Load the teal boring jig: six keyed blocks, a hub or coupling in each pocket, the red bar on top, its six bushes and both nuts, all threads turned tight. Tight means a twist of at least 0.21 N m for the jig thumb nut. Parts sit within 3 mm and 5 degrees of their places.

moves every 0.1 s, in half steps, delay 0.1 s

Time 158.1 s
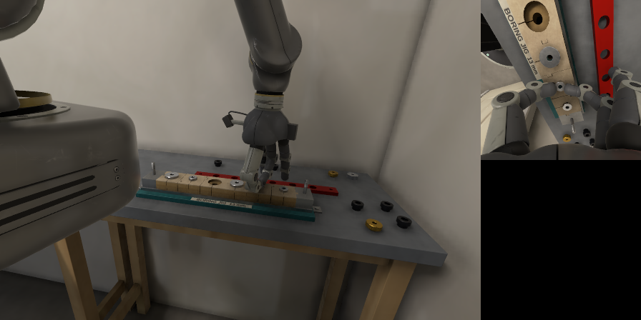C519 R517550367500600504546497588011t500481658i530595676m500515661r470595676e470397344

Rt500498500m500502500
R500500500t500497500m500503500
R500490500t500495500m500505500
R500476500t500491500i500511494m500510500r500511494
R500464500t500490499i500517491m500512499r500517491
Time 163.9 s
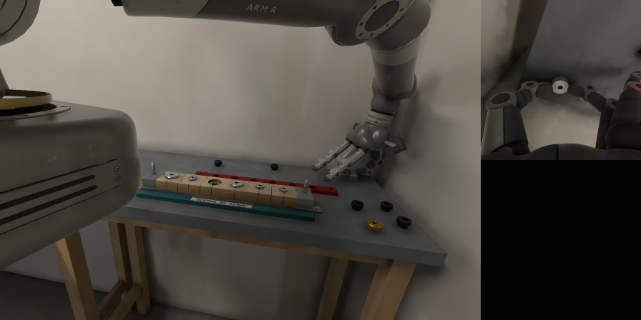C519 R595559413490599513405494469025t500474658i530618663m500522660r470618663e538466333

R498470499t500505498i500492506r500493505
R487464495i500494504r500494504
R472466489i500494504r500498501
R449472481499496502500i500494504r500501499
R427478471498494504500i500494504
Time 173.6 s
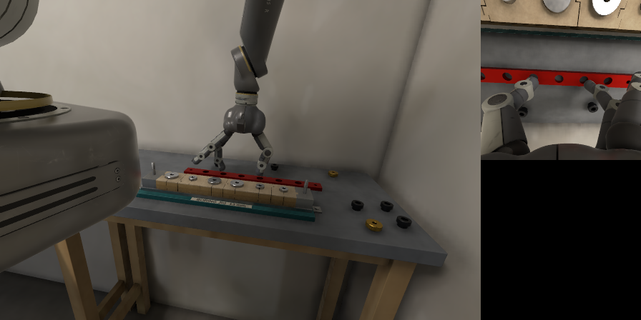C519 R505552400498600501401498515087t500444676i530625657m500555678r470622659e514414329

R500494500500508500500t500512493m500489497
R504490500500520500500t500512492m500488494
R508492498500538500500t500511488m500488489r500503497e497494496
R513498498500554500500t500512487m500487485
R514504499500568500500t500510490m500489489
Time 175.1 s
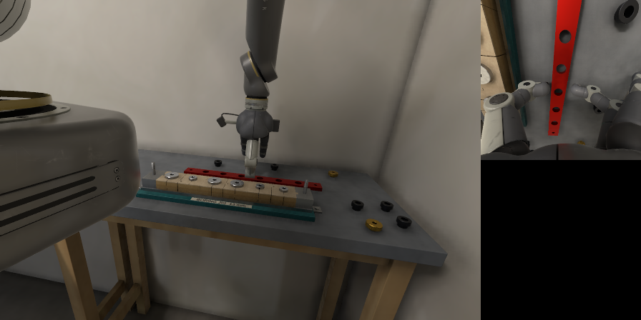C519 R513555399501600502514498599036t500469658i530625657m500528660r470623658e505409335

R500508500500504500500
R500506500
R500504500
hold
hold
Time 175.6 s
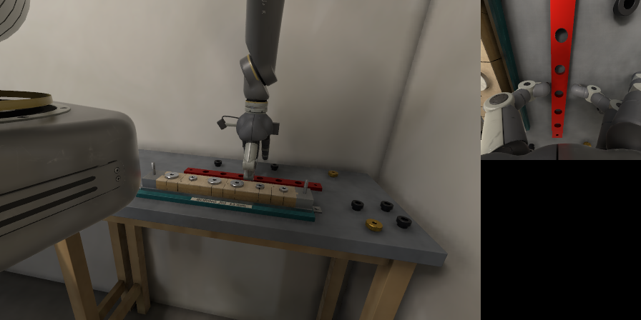C519 R513557399501600502516498599036t500469658i530625657m500528660r470623658e505410336

hold
R498506499
R498514499500498500500
R498516499
R500512500
hold
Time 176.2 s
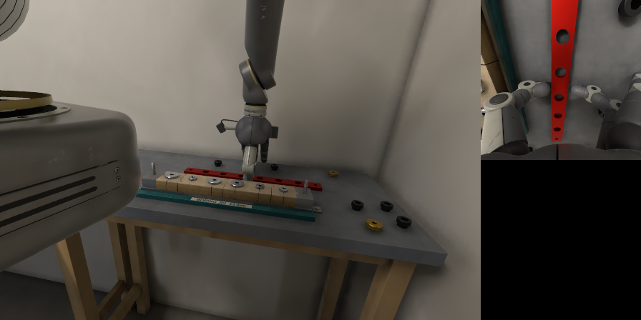C519 R513559399500600502515498599036t500469658i530625657m500528660r470623658e506412338

hold
R500500500
hold
Rt500504500m500496500r500501499
Rt500512500m500488500
Rm500488500
Rt500499499m500500499r500502498
Rt500499497i500498502m500497497r500501499
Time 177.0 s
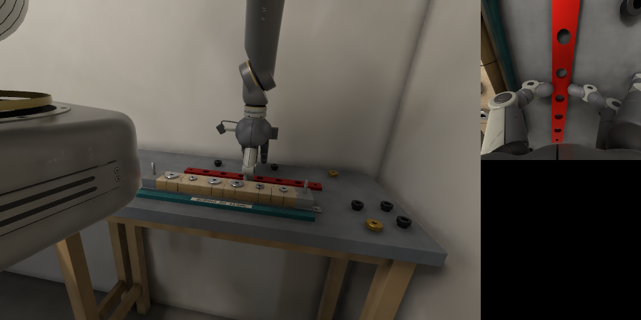C519 R513559399501600502515498599024t500475660i530625657m500522661r470622659e506412338

Ri500495504r500499500
Rt500503498i500494505m500494498r500499501
Rt500504499i500494505m500494498r500499501
R500498500i500493505m500493498r500499500
R500498500t500505498i500494505m500492497r500498501
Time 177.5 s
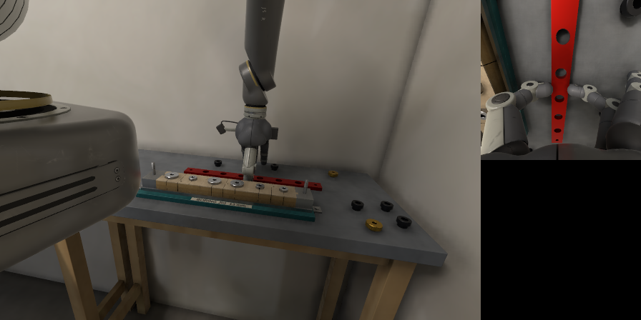C519 R513560399501600502515498599024t500474657i530619662m500522659r470619662e506412338

R500496500t500506498i500494504m500491496r500498502
R500490500t500507498i500495503m500490496r500493505
R500486500t500508497i500497502m500489495
R500486500i500497502m500488494r500496503
R500486500t500509496i500496502m500487494r500496503
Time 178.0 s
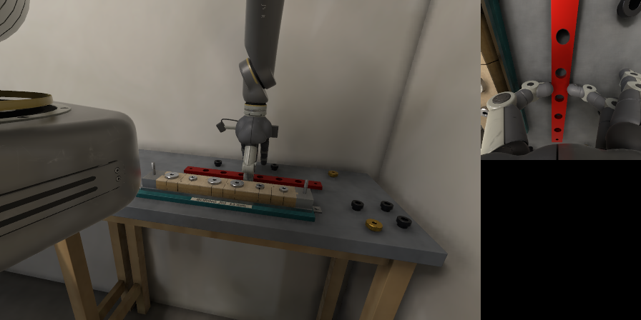C519 R513558399501600502515498599024t500474659i530610668m500521660r470611667e505411337

R500488500
Rt500510495i500497502m500485493
Ri500497502m500484492
R500498500
Rt500511494i500496502m500482491r500499501
hold
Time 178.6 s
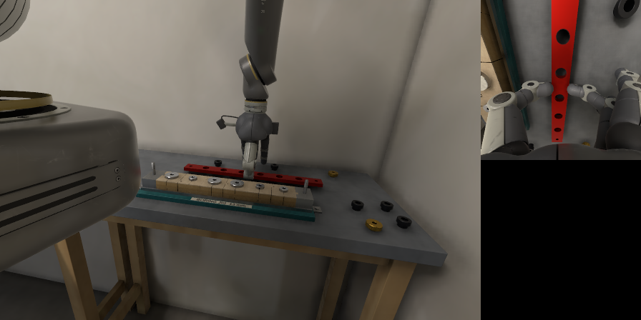C519 R513556399501600502515498599023t500475659i530604672m500521661r470608670e505410336

R499496497t500512494i500496502m500481490
R494484490t500513493i500496502m500480489r500502499
R488470480
R475454459t500514492i500496502m500479488r500500499
R464442437
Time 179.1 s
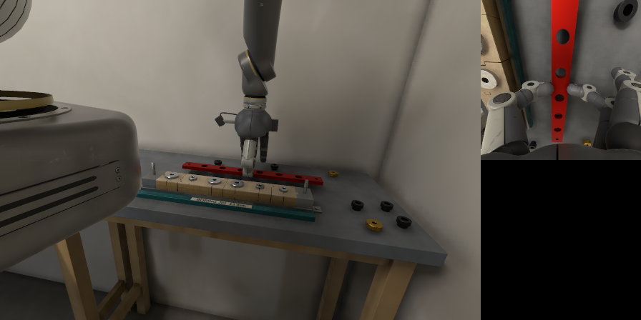C519 R511552396501600502515498599023t500475659i530599674m500521661r470608670e501404331

R457436421
R452438417e442438422
R456450423
R462466436i500498501r500505497
R475492459499498502500
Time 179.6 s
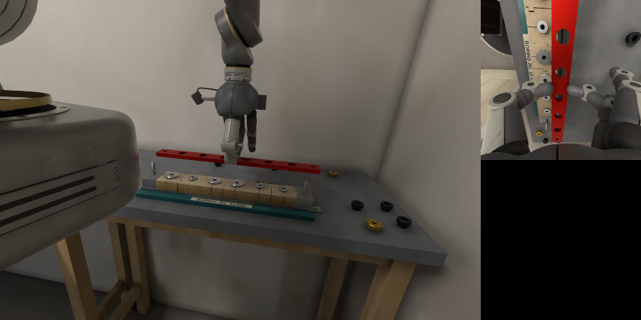C519 R499537375501600503515497599023t500475659i530596676m500521661r470603674e485388312

R487512479
R496516491
R499512497
R498506499
R500502500
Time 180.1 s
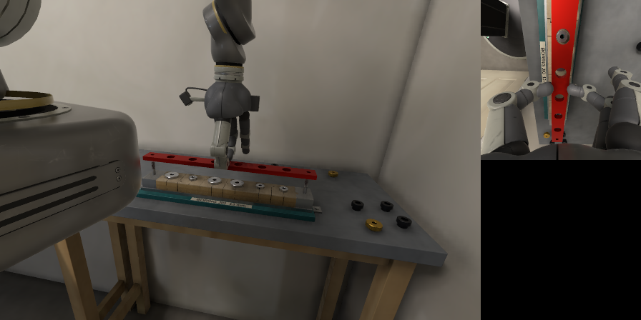C519 R496539370501600503514497599023t500475659i530595676m500521661r470607671e486389313

hold
R500500500
hold
hold
hold
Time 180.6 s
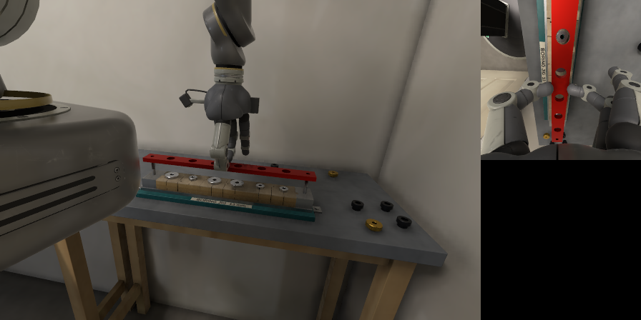C519 R496540370500600503514497599023t500475659i530595676m500521661r470607671e486389313

R500500500
R500504500
R500506500
R500504500
R500504500
R500504500
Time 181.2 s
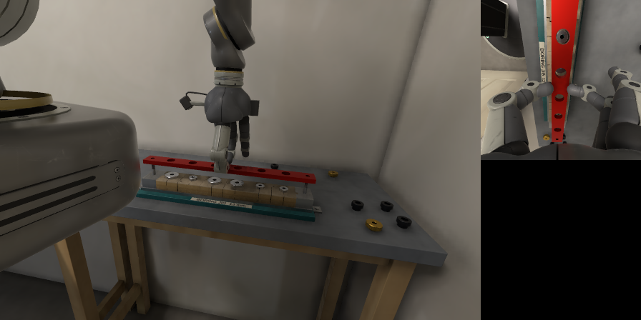C519 R496541370500600503514497599023t500475659i530595676m500521661r470607671e487390315

R500504500
R500504500
hold
hold
hold
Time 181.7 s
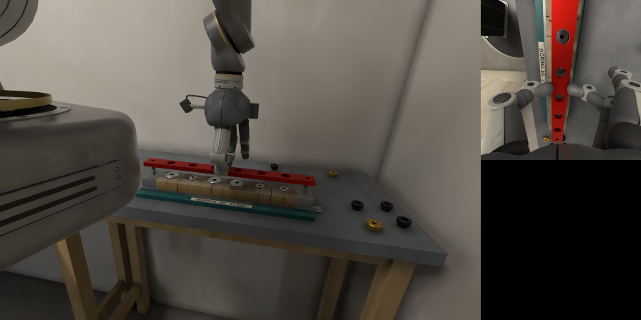C519 R497542370501600503514497599023t500475659i530595676m500521661r470607671e488390315

R500506500
R500512500
R500512500
R500508500
hold
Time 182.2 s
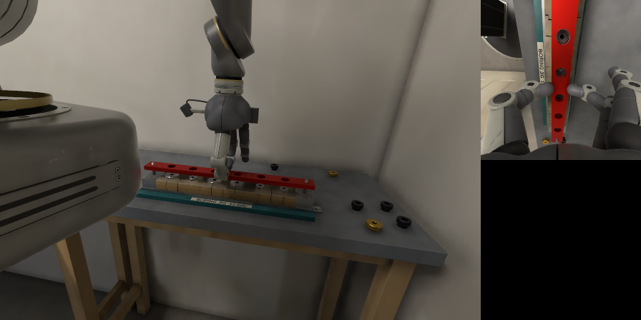C519 R497545370500600503514497599023t500475659i530595676m500521661r470607671e490392318

R498500499
hold
R499500497
hold
R501500498
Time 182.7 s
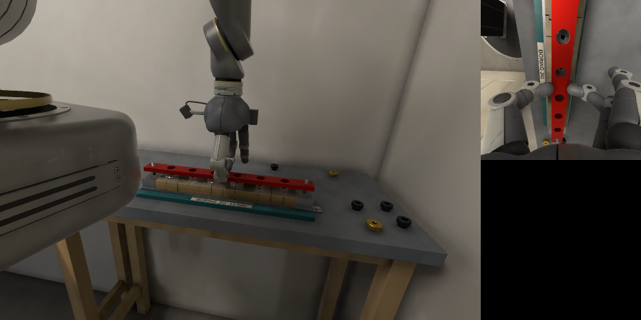C519 R496546370500600503514497599023t500475659i530595676m500521661r470607671e490392318

hold
R502502501
hold
R502500501
R500502500
R500504500
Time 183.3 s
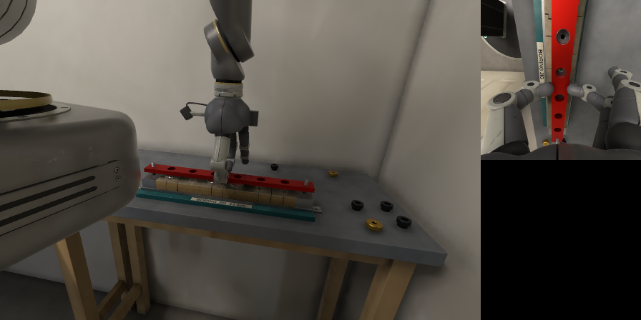C519 R497546370500600503514497599023t500475659i530595676m500521661r470607671e490392319

R500506500
R500504500
R500502500
hold
hold
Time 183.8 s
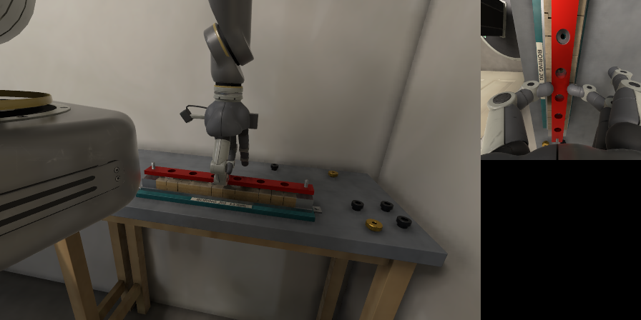C519 R497548370500600503514497599023t500475659i530595676m500521661r470607671e491393320

R500502500t500507497m500489495
Rt500501500m500499500
Rt500498500m500501500
R500498500t500497500m500503500
R500490500t500495500m500505500
R498478499t500495500i500511494m500507500r500506495
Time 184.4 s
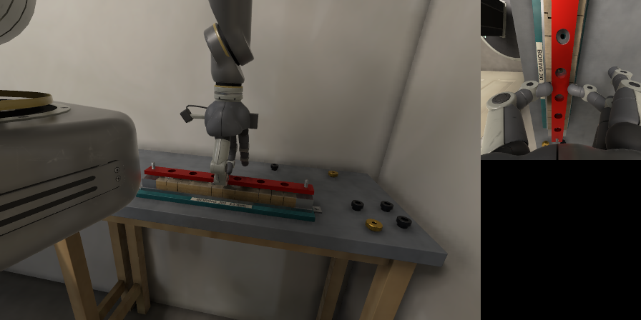C519 R497547370500600503514497599029t500472659i530595676m500524661r470607671e490392319

R498462499t500497499i500517491m500505499r500511491
R503454499i500517490r500509493
R519460499i500516489r500509493
R540474497500502500500i500513490r500514488
R570490497500506500500i500510492r500513489
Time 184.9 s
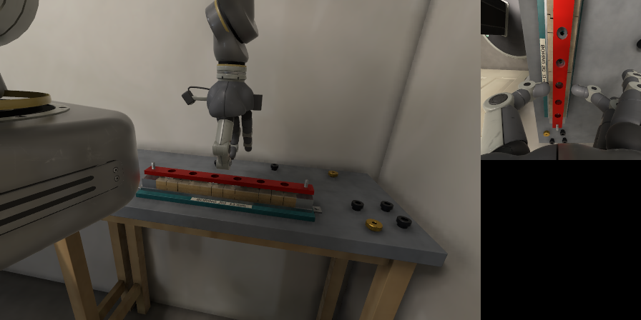C519 R501537370501600503515497599036t500469658i530619662m500529660r470615665e486388311

R594500495500510500500e548518488
R609508494500510500500r500508493
R614510492500510500500i500502499r500505496
R611510493500512500500
R613510494501512498500r500500499
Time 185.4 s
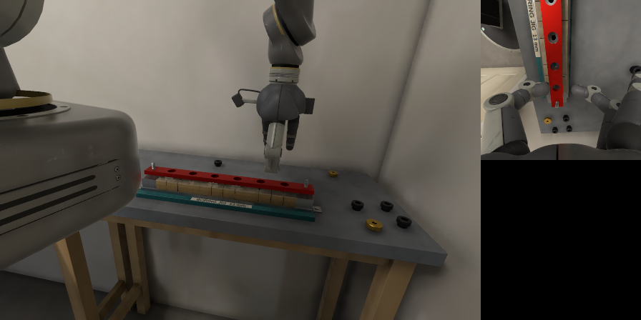C519 R530539369500600503525497597037t500469658i530625657m500529660r470625657e501395308

R614512492501512498500
R614512492501512498500i500502498
R613512494501512498500
R610512495501510498500r500501500e553546495
R599516495501508498500r500500501e549546495
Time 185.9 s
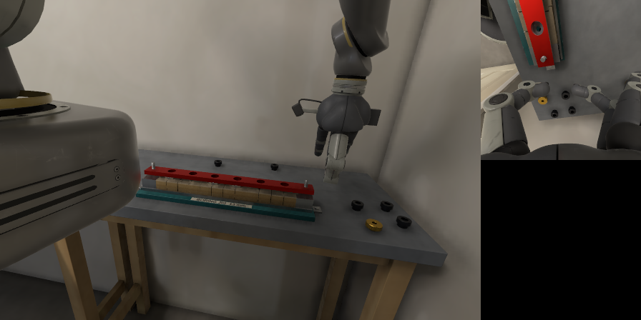C519 R562542367500600503535497594037t500469658i530623659m500529660r470625656e516407307

R584520494501508498500r500500501e541542500
R555526496
R528532499
R511538501r500501499
R502538501
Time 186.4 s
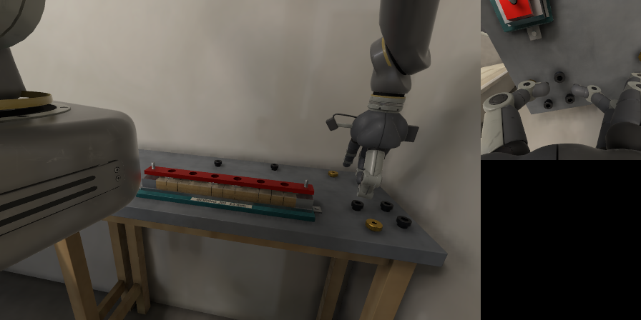C519 R575550366501600503538497592037t500469658i530623659m500529660r470623658e525416308

R500526500
R498512499r500502498
R497506501
R499504502
hold
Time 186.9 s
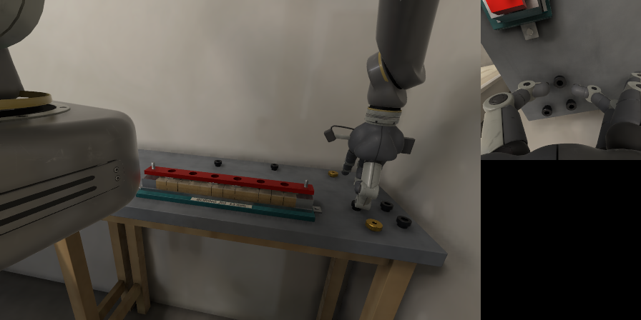C519 R575554366501600504538496592037t500469658i530623659m500529660r470623659e526418309

hold
Rr500503497
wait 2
R498508499t500501500i500501498m500498499r500502498
R498516499t500505498i500499501m500492497r500499500
R500516500t500502499i500502498m500497499r500502498
R502512501t500506498i500501499m500492497r500501499
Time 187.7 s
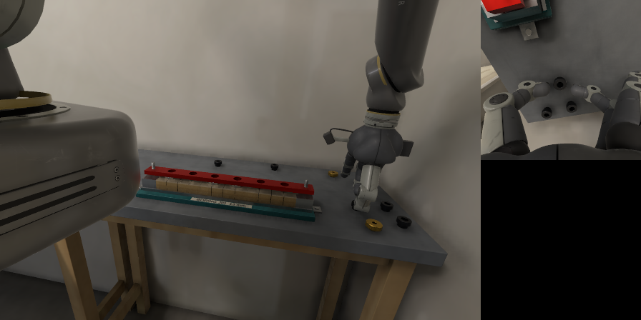C519 R575557366501600504538496592030t500471657i530621661m500525658r470620662e527420310

Rt500500501i500503497m500499501r500505495
Rt500504499i500501499m500493498r500502498
Rt500499501i500505496m500504502r500503497
Rr500503497
Rt500503501m500498502r500507494
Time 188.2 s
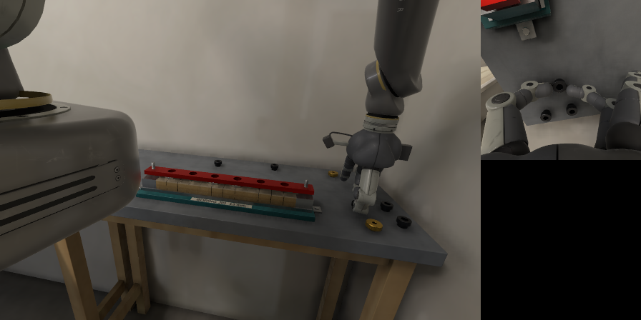C519 R575558366501600504538496592025t500474657i530622660m500522658r470618663e527420310

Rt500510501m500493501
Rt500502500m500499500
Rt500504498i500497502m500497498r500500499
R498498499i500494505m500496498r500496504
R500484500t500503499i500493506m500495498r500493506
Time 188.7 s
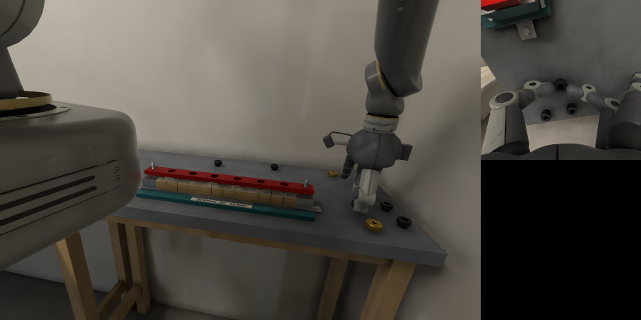C519 R575558366501600504538496592018t500478657i530622659m500520659r470622659e527420310

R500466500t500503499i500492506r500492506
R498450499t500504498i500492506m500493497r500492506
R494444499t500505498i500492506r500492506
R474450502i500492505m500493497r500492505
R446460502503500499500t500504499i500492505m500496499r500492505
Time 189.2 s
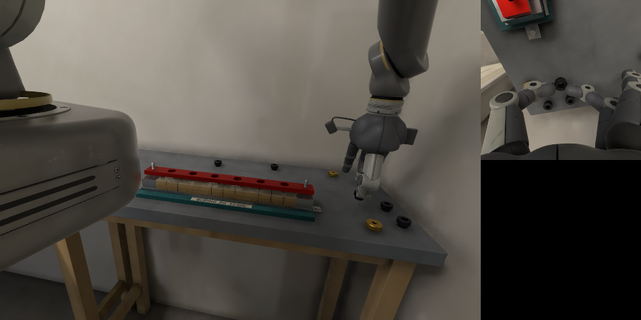C519 R574546366502600504538496592010t500481656i530611668m500514657r470611668e521412308

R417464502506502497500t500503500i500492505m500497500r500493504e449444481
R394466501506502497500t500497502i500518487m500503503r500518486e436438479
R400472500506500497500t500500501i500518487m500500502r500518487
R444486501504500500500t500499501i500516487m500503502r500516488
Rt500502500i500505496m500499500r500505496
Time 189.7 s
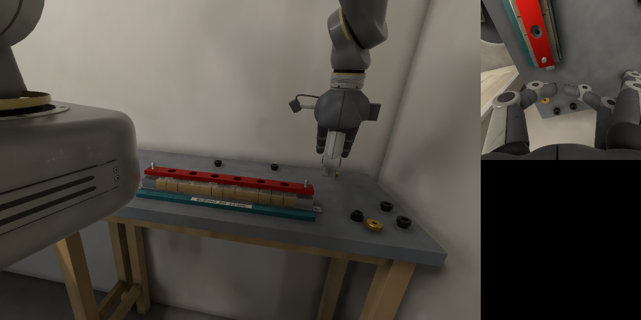C519 R550537367505599509538489592007t500482657i530620661m500513659r470621660e506398304

Ri500505496m500501501r500502498
R503502499500500500500t500496501m500506501
R508504493t500489501m500512501
R524514486
R548530476496502503500
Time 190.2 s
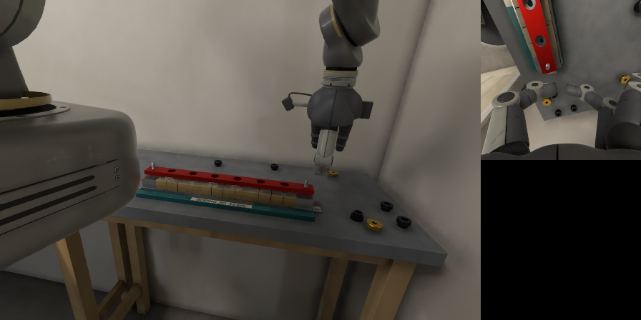C519 R552538366505599510539489592020t500477658i530623658m500521660r470625657e509400303

R563540469494504503500
R567546466494504503500t500498500
R563546469494504503500
R546540475495504502500
R527534485
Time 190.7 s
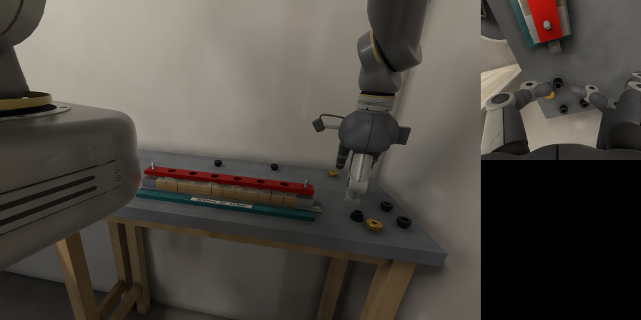C519 R568550357501600504542496591029t500472658i530623658m500525660r470625657e521411304

R510522494
R501510498
R500504500
hold
R500502500
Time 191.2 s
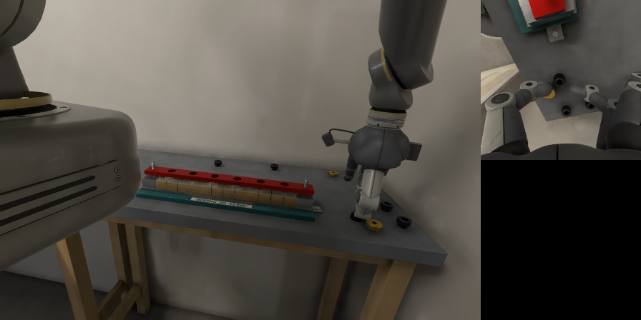C519 R571554356502600503543496590030t500472658i530623658m500525660r470625657e523413304

hold
hold
hold
R497496501497508494500t500501500m500499500
R495494502494516485500
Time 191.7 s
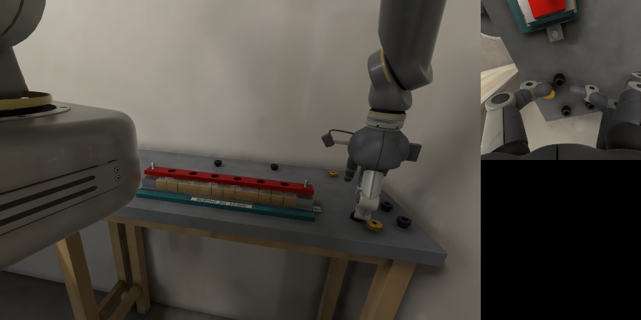C519 R571554356504600503545496589029t500472658i530623658m500525660r470625657e522412306

R494494503492522477500
R495496502489526474500
R496496503489528471500e450480575
R496496503487528470500e455490573
R496496503482528470500e461502575
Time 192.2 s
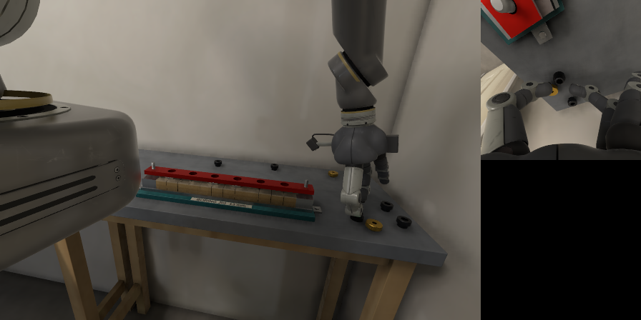C519 R570553356527596490564490576028t500473658i530623658m500524660r470625657e510407324

R497496505480528471500e470512570
R497498505478530470500e476524573
R500496504472534468500
R502496505473532471500
R499498506478522479500e476542573
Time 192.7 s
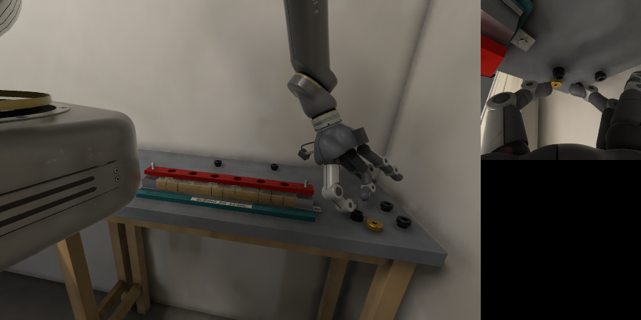C519 R570552357544581460581484557028t500473658i530623658m500524660r470625657e503414344

R499500502484514487500
R500502500491506495500
R500504500
R500504500498500499500
hold
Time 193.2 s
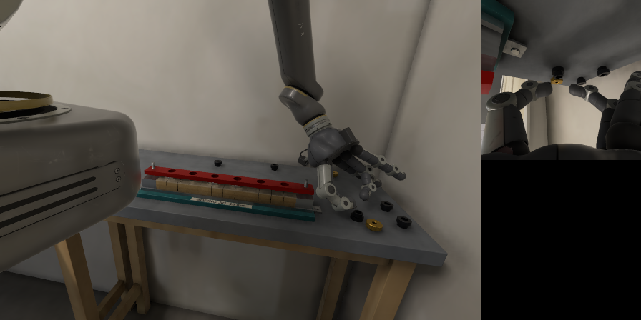C519 R570553357545575452583484553028t500473658i530623658m500524660r470625657e500418351

hold
R501500498
hold
hold
hold
R500514500
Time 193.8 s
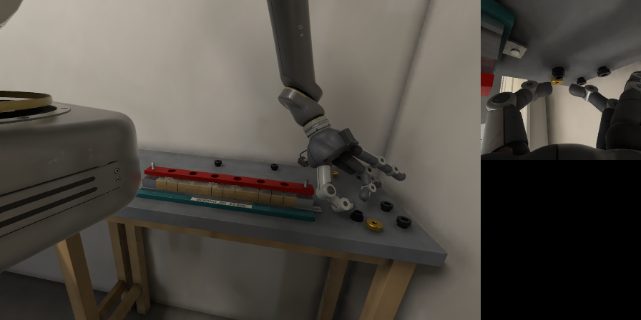C519 R570553357546575452583484553028t500473658i530623658m500524660r470625657e500419351

R500526500
R500524500
R500514500
hold
hold
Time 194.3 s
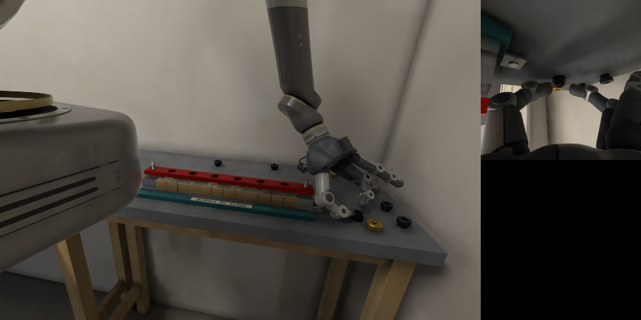C519 R570558356546575451583484553028t500473658i530623658m500524660r470625657e502422353

hold
R500502500t500505500m500495500
hold
R502502501501500498500m500495500
Rt500503500m500495500
Rt500503500m500495500
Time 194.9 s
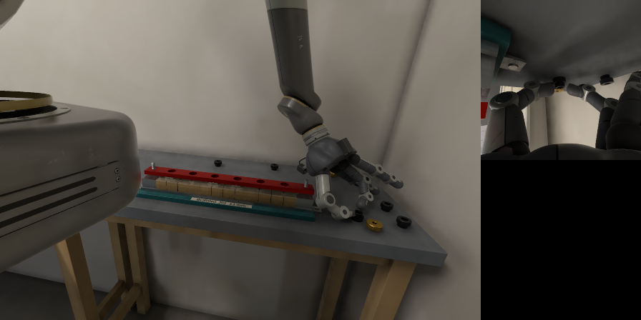C519 R570558357546575452583483553018t500478658i530623658m500519660r470625657e502422353

Rt500503500m500495500
Rt500504500m500495500
Rt500500499m500498499
Rt500501498i500499500m500495497r500497503
Rt500503497i500495504m500492495r500493506
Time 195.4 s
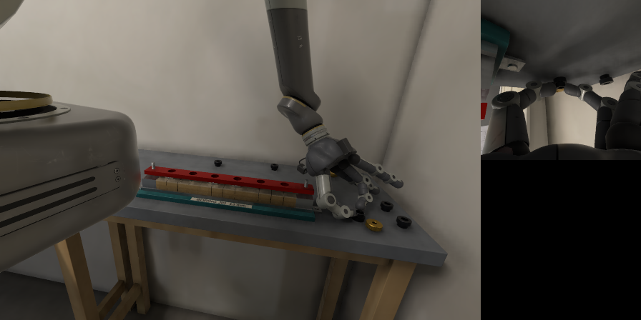C519 R570558357546575452583483553013t500480658i530623659m500516661r470625657e502422353

R499498497i500492506r500493506
Rt500505498i500493505m500492496r500492506
R500498500i500496503r500492506
R500494500i500499501r500492506
R500482500r500492505
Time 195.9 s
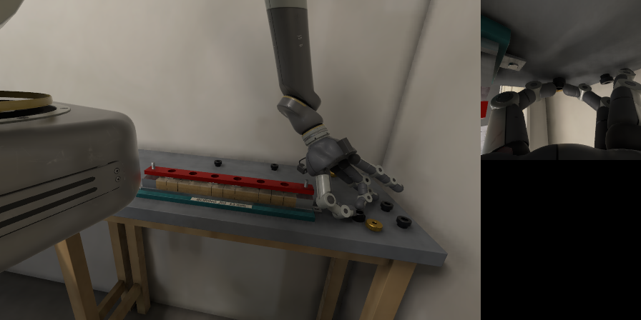C519 R570557356546575452583483553011t500480658i530608671m500514660r470613666e501421353

R500468500i500501499r500492505
R498458504502498501500r500492505
R495458509505498503500t500506497m500493497r500492505
R490466522518492508500i500497502r500494503
R482478536532482516500i500495503r500497501
